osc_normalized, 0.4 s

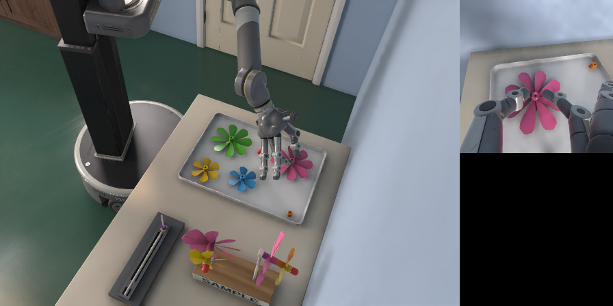R 696 -363 44, 59 -38 -71, -50 -86 4, 24, tips 0 -25 176, 30 122 159, 0 22 178, -30 122 159. Camera 546 -1182 1120, -4 59 -80, 99 13 5

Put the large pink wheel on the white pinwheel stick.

[-0.003, 0.000, -0.063, 0.000, 0.000, 0.000, 0.69, 0.000, 0.000, 0.000, 0.000, 0.000, 0.000, 0.000, 0.000, 0.000, 0.000, 0.000, 0.000]
